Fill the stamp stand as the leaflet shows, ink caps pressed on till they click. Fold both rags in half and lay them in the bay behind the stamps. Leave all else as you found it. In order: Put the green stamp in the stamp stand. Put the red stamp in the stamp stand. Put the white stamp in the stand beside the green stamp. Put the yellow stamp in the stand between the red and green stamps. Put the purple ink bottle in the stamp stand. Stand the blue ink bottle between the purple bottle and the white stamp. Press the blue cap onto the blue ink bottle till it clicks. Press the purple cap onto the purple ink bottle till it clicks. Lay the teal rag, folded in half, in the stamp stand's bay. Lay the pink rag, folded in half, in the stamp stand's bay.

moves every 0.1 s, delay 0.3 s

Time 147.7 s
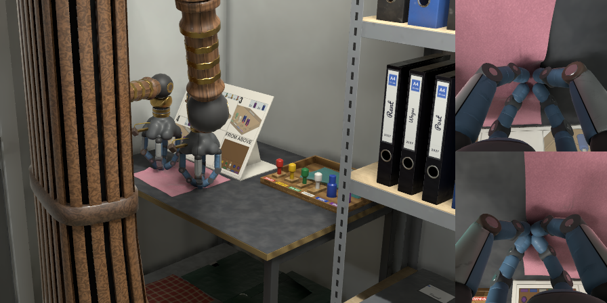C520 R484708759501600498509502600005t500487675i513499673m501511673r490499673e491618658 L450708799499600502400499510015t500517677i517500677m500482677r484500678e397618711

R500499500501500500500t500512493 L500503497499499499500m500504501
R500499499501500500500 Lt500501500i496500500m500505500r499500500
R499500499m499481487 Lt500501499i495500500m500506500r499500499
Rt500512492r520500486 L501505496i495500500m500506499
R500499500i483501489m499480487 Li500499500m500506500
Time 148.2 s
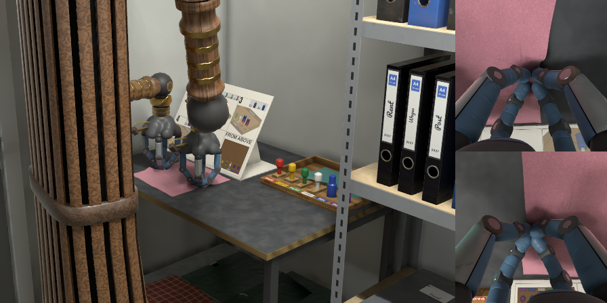C520 R484708760501600500509500600002t500488674i510499672m501510673r491500673e491619658 L450707799500600501400499509010t500516680i514500679m500486679r485500680e397618711

L499504497499501500500m501507501
L499504498i502498500m501507502
R499499499t500513492 Lt500494497i490498495m501508494r509499496
Lt500486492i477498487m501517485r521499488
Lt500479487i467498477m501527475r531499479
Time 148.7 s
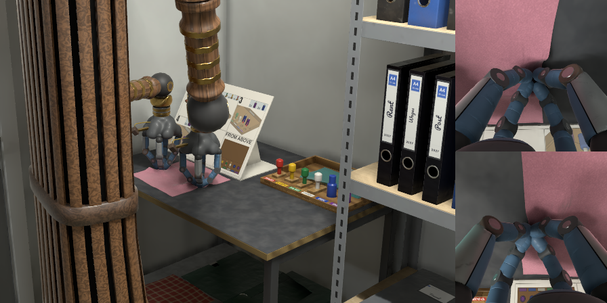C520 R484708760501600500509500600002t500488674i510499672m501510673r491499673e491619658 L451707799500600500400500510005t500517679i513502679m499493680r483501679e397618711

L497502498i467499477m501529476r530499479
R500498499 Lt500502503i501500501m501502503r502499501
Lt500501504i501500501m502503503r502499502
Lt500500503m501504502r503499501
R499500499 Lt500495500r507498499
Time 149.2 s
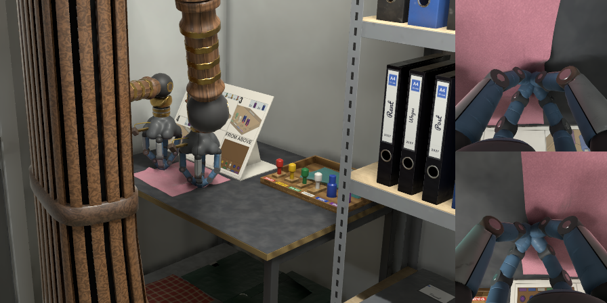C520 R484708760501600500509500600002t500489675i510499672m501510673r491499673e491619658 L451707798500600500400500510000t500511676i511500678m499495678r486501678e397618711

R500499499 L500499499500500500500t500493499r509498498
Lt500492498r510498498
Lt500491499r512499499
Lt500491499m500504498r512499498
Lt500487494i484500492m499515492r517499490
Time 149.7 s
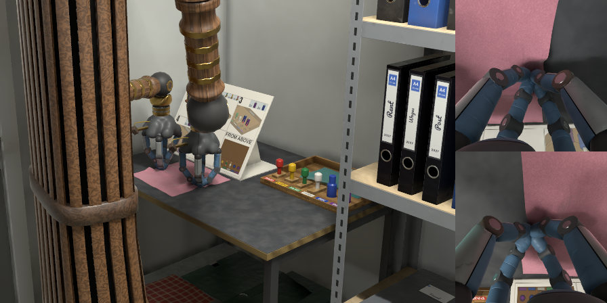C520 R484708760501600500509500600002t500489675i510499672m501510673r491499673e491619658 L451706799500600500400500509000t500511681i515501681m500495682r486501682e397618711

Lt500479486i472500483m499530482r532499481
Lt500472479i462500474m499542471r544499470
hold
R500498499 L500500498t500473481r543499471
R499495499 L500498498t500473482
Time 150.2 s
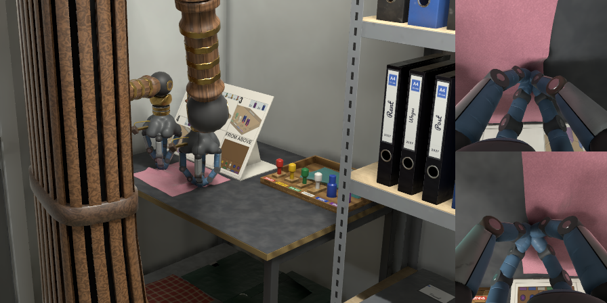C520 R484708760501600500509500600002t500489675i510499672m501510673r491499673e491619658 L451706799500600500400500509000t500508682i513501680m500494682r489501684e397618711

R499491499 L499493498
R500487499 L499488498
R500482499t500492505i511501507m499509506r491501506 L499484499
R500485498t500497505i507501507m499505506r495501506 L500486499
R500493499t500498504i505501506m499503505 L500493499
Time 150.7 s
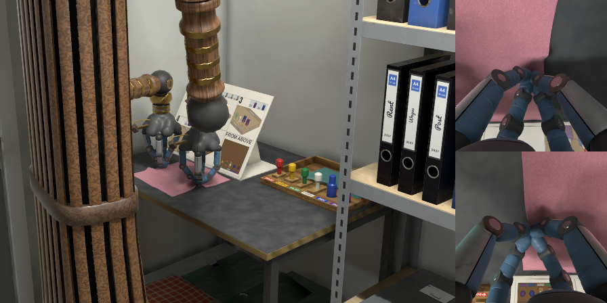C520 R484704760501600500509500600001t500489675i510499672m501510673r491499673e491619657 L451703798500600500400500510000t500509681i512501680m501494682r489501684e397618710

Rt500504501i499501502m500498502r502500502 Lt500492495i489499495m500509492r513499490
Rt500506500i495500500m500495500r505500500 Lt500494495i492499496m500505493r510500491
R499500499t500506500i494500500m500494500r506500500 Lt500495496i494500497m501503494r508500493
R500499499t500506499i495500500m500493499r507500499 Lt500496497i494500497r508501495
Rt500501499i498500500m500500499r500500499 Lt500495497i493500496m501506496r510501495
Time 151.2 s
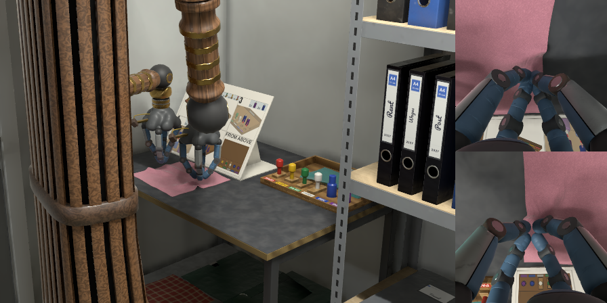C520 R484700760501600500509500600006t500487679i515500679m500513680r487500680e491619657 L451700798500600500400500510000t500509681i513501680m500492681r488500683e396618710

R500499498t500493499i504500499m500506498r494500498 L499499500t500502499i500500498m500499499r502501497
R500500497t500488499i510500499m500512499r488500499 L499499501501500500500t500519500i518500500m500481500r484501499
R501500497499500499500t500485499i515500499m500516499r484500499 L499500502501500501500t500530500i530499500m500471501r470500498
R501500497t500483500i518500500m500519500r481500500 L498500502501500501500t500531499i526499499m500468500r472500500
R501500497t500482500i519500500m500519500r481500500 L498500502501500501500i520499500m500477500r478500499
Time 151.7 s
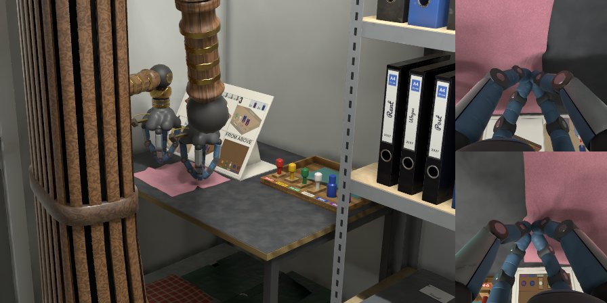C520 R484700760501600500509500600009t500486680i514500679m500514679r486500679e491619657 L451700799500600500400500510001t500511680i514501680m501490679r487501681e396618710

R501500496499500499500t500483500i518500500m500518500r482500500 L498500501i509500499
R501500496 L499500501501500501500i505500500r495500499
R501500497 L499500502
R501500497499501499500 L499500502501500500500r500499500
R501500497 L498500502501500500500i499500500
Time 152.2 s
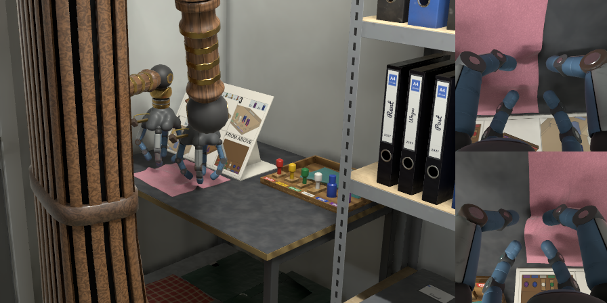C520 R485700758502600498509502600064t500458679i541500679m500541679r459500679e491619656 L450700801498600502400498510069t500544679i544500679m501456679r456501679e397618711

R501500497 L498500502501500501500t500499500m499500500r501499500
R501500496499500499500 L499499502
R501500496 L499499502501501501500
R501500497 L499500502502501501500
R501500497 L499500502
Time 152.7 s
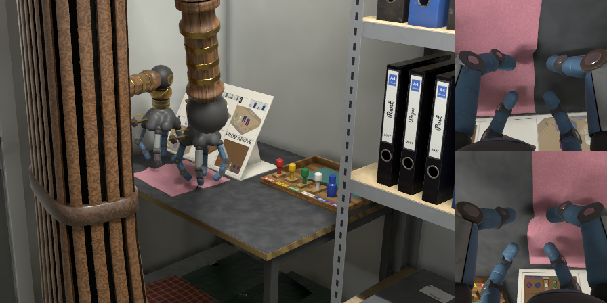C520 R486701757503600496510504599068t500456679i544500679m500544679r456500679e491619656 L449701802497600503401497510069t500544679i544500679m500456679r456500679e397619712

R501500497499500499500 L499499502
R501500497 L499499502501500501500
L499500502
R500500497 L499500501501500500500
hold
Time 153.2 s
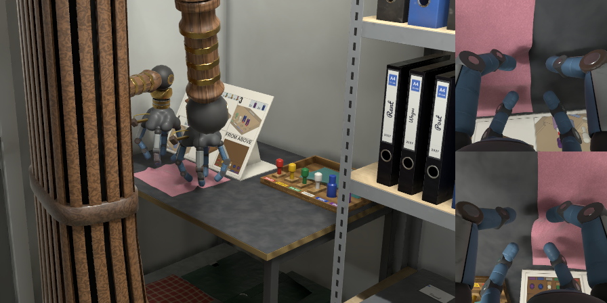C520 R487701756504600495510505599068t500456679i544500679m500544679r456500679e491619656 L449701804496600505401495510068t500544679i544500679m500456679r456500679e398619712

R500499499
hold
hold
R500503499 L500503498
R500508499499501499500 L500508498
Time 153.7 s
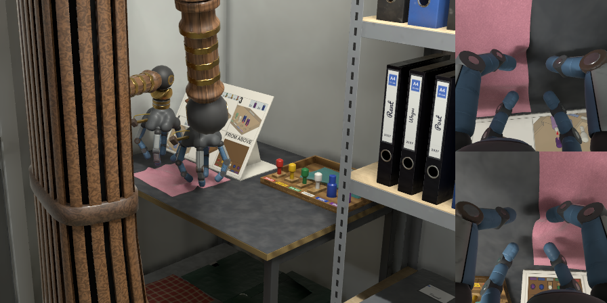C520 R487701756505600495510505599068t500456679i544500679m500544679r456500679e490619656 L448701805496600506401495510068t500544679i544500679m500456679r456500679e398619712

R500510499 L500510499
R500510500 L500511499
R500509499 L500508499
R500506499 L499505498
R499502500 L500502497
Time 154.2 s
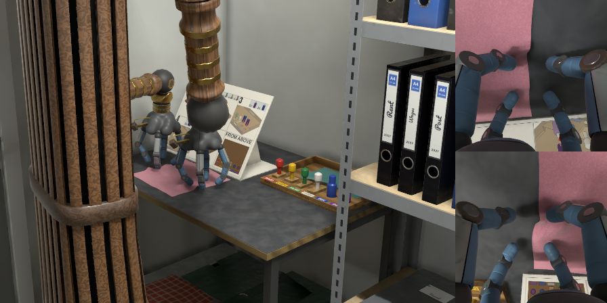C520 R487706756505600493511506599068t500456679i544500679m500544679r456500679e491619658 L449706805496600506401495510068t500544679i544500679m500456679r456500679e398619713

R497502501m500500501 L501502496500499501500
R496502502 L503502495
R495501503i502502501m501502501 L504501494i502498501m502499501
R496501503i503503502m503503502 L503501494i503497501m504497501
Rm503504502 Li504497501
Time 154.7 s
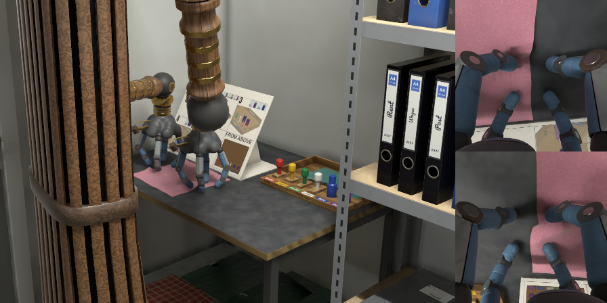C520 R487707757505600494511505599065t500456679i542498678m498541678r456500679e491618659 L449707804495600506401495509066t500544679i541502678m497458678r456500679e398619713

Ri505504503m503505502 Lm505495502
Rm503506502 Li505497502
Rt500502500i502504502m503502501r501500500 Lt500499501i502498502m504498502r502500500
R499503499500500500500t500508500i495503501m501494501r507500500 L501502498t500493500i495499501m502505501r508500500
R498504499t500513500i489502501m501489501r512500500 L501504497t500488500i489499501m501511501r512500500
R498504499500500500500t500513500i488503500m501488500r512500500 L501504497500501499500t500487500i488499500m501511500r513500500
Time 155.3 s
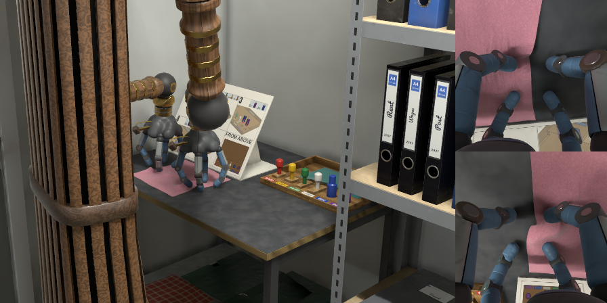C520 R486707758505600494511506599065t500457679i541498678m499542679r456500679e491618660 L450707803495600506401494509065t500543679i542500678m499459678r456500679e398619712

R498505498500500500500t500513500i487502500m502486500r512500500 L500505497t500488500i487498500m502513500r513500500
R498505497t500506500i493501499m502486499r512500500 L500505499500500500500t500490500i486498500m502511500r511500500
R498505497499500501500t500506500i494501500m502492499r505500500 L501505500t500494500i487498500m501506500r506500500
Ri496501500m502492499r506500500 L502505501501500499500t500496500i492498499m501505499r504500499
R498505497499500501500t500505498i494501497m502492496r505500497 L502506501i490497498
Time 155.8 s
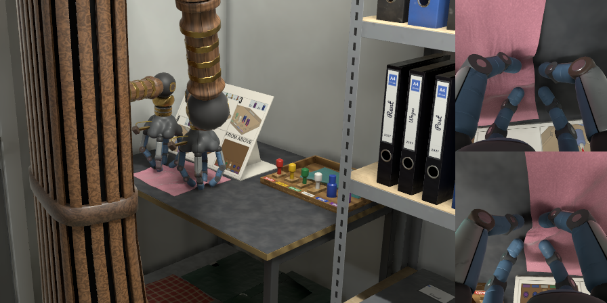C520 R485707759505600496511503599040t500473679i528499679m498533680r470500679e491618660 L450707801496600504401496510038t500528679i535502680m499471679r471500679e398619712

Rt500509496i487500494m502486494r512500494 L501506501t500497499i491496497m500505498r505500498
R499504498t500499500i498500500m503496500r501500500 L501505501502499499500t500495497i487496495m500509496r509500496
R500502500500500500500t500497501 L502505501t500501500i490495498m500501500r501500500
R499501500t500495502i504500503m502503503 L502504499502500499500t500502501i492496499m500498501r498500501
R499502500501500501500t500497501i505501503m502505503 L501502498501500499500i495495501m500495503
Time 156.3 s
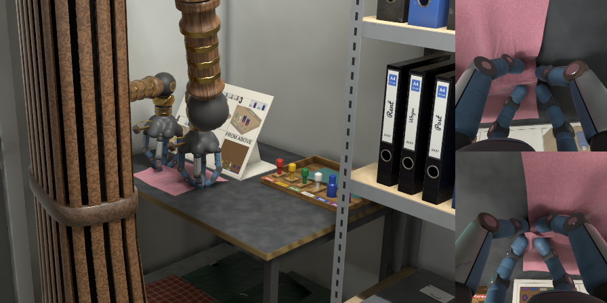C520 R484708759503600496511503599018t500482677i519500676m499520676r482500676e491618660 L451707800497600501401496510024t500522679i531504680m500478678r478500678e399619713

R498502500t500498501i506502503m502506503 L502503499i495495501
Ri506503503m502506503r498500501 L502503499i497494501m501495503
R498502500i507503504m502507503 L502503499501500499500i497493500m501494502
Ri507503504m502507503r498500501 Lm501494502
Rt500499501i508503504m502508503 Li499492500
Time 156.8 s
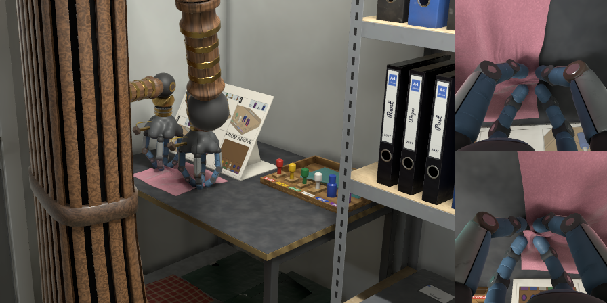C520 R484708760502600497511502599022t500478678i520499677m499519678r478500678e491618660 L451707800498600501401497510023t500523679i521503679m499480678r478500678e398619713

Rt500499501i509503504m502508503 Li500492500m501494503
Li501493500m501494503
Ri510504504m502508504 L502503499
Li503496501m501493504
Rt500504500i501502502m500500502r504501500 Lt500496500i497501501m500499502r503500500
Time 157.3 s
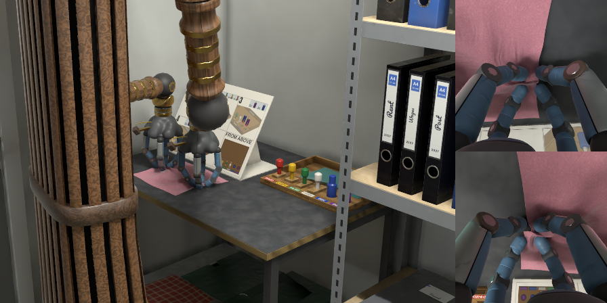C520 R484707760502600497511502599025t500477679i520499678m500521678r477500679e491618660 L451707800498600501401498510024t500523679i519498678m500479678r478500678e398619713

R498503500501500501500t500506500i497501501m500497501r505500500 Lt500495500i497503501m500502502r504500501
Rm500496500r506500499 L502503498499500499500i496503500m500503501r504500500
R499503500t500506499i495501500m501495500r506500499 Lt500494500i500503500m500503501r505500500
Rt500506500i495502500m501494500r506500500 L500503499t500495500m501504501r506500500
R500503499501500500500t500506500i500502500r505500500 L500503499t500494500m501504501
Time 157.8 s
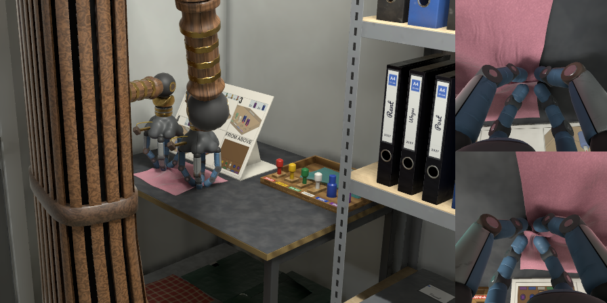C520 R484707760501600498511502599019t500481679i519499679m499519679r480500679e491618660 L452707800498600501400498510018t500519679i518498679m500482678r480500679e398619712

R500503498t500506500m502494500r505500500 L500503498500501499500t500493499m500499500r506500499
Rt500507499m502493499r506500499 Lt500494499m499498500r507499499
R499504499500500500500t500508499m501493499r506500500 L499504497499500500500t500493499r507499499
R498504498t500508499m501498499r507501499 L500504496t500498499r508500499
Rt500509500r503502499 Lt500492496i491500496m500509496r511500494
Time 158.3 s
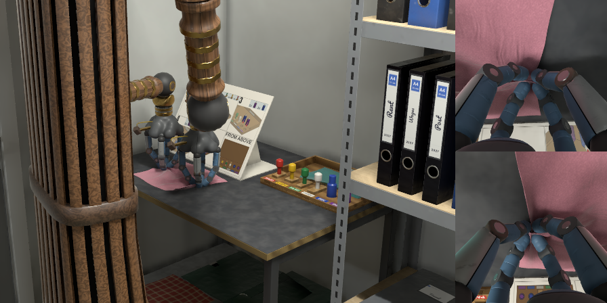C520 R484707761501600500511500599008t500487680i517499679m499515680r486499680e491618659 L452707800500600501401500510009t500513680i519500679m501485679r485500680e398619713

Rt500511496i490500496m500487494r512502494 Lt500483489i479500488m500521488r524500485
Rt500517488i478500488m500473485r525500484 Lt500475484i470500481m500531480r534500476
Rt500524481i467499479m500462475r537499474 L500503496t500475484i471500481m501528481r535501475
R498504499t500526481i467500478m500462474r538500473 Lm502525482
Li472499481
